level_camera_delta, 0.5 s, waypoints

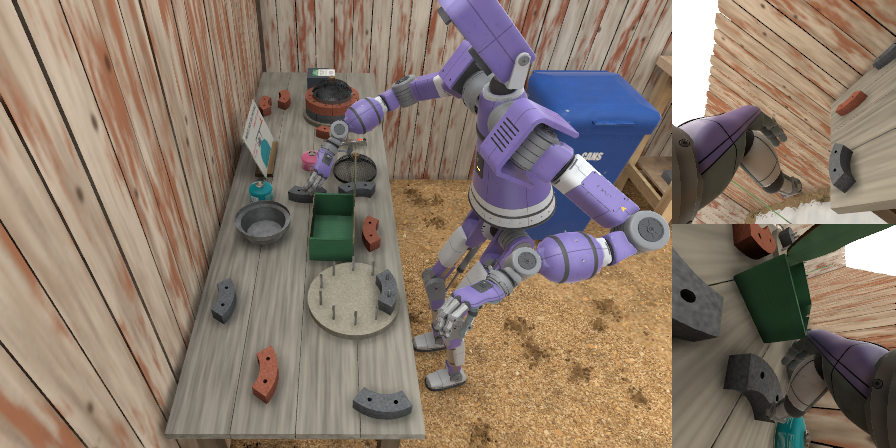R -88 1044 1370, -62 79 -6, 3 -5 -100, 65, tips 15 7 124, 21 87 125, 4 87 125, -13 87 122. L 270 890 629, -37 79 -49, 81 53 24, 61, tips 15 -9 124, 21 -85 126, 4 -85 125, -12 -85 122. Base. Camera 1109, 0 67 74, 100 -1 0

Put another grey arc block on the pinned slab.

R490543500500500501483t500508500i500491500m500491500r500490500 L500500500500500500501t500500500i500499499m500501500r500500500 B500500500
